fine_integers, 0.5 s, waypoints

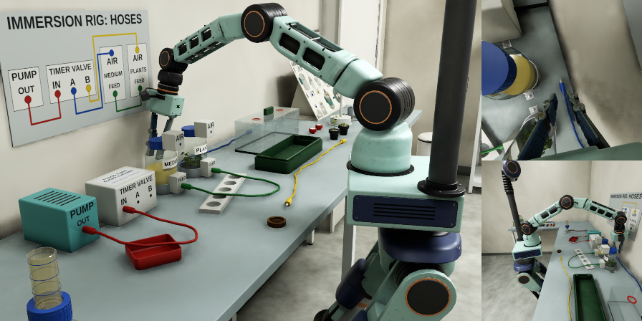R 678 -253 85, 22 12 -97, 94 -31 18, 23. Base. Camera 111 1126 495, 20 -94 -29, -98 -21 -1
67776,-25323,8496,24801,18306,3909,2327,0,0,0

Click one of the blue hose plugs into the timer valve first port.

69378,-24521,3260,24789,18343,3876,2329,-1,0,3
